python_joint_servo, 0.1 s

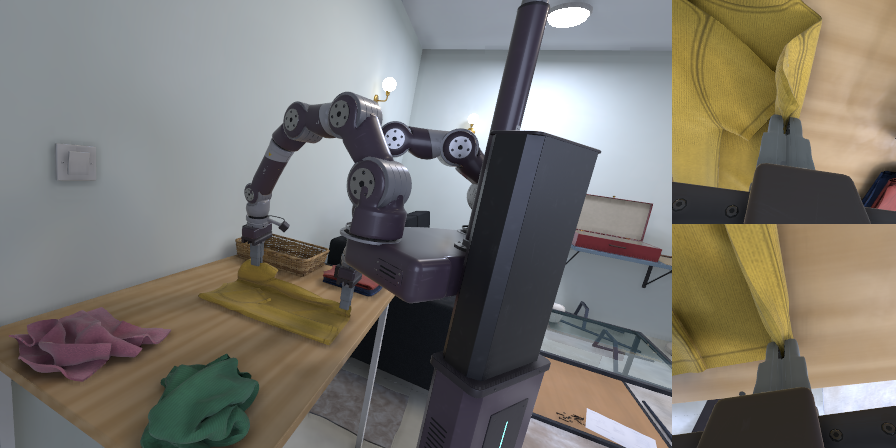R joints -51 46 32 97 0 4 12, 273 72 45, 1 1 -100, 62 -78 0, 3. L joints 15 36 47 64 13 31 12, 496 283 111, 8 -10 -99, 62 -78 13, 4. Torso joints 782. Base. Camera -462 605 463, 83 -52 -19, -50 -85 14
right.servo_j([-0.888, 0.797, 0.561, 1.700, 0.000, 0.073, 0.217])
right.gripper.move(0.003)
left.servo_j([0.269, 0.620, 0.822, 1.116, 0.230, 0.544, 0.206])
left.gripper.move(0.004)
torso.move(0.782)
base.move(0.000, 0.000, 0.000)

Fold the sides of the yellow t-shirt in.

right.servo_j([-0.910, 0.807, 0.559, 1.691, 0.001, 0.074, 0.238])
right.gripper.move(0.004)
left.servo_j([0.346, 0.604, 0.865, 1.134, 0.286, 0.506, 0.076])
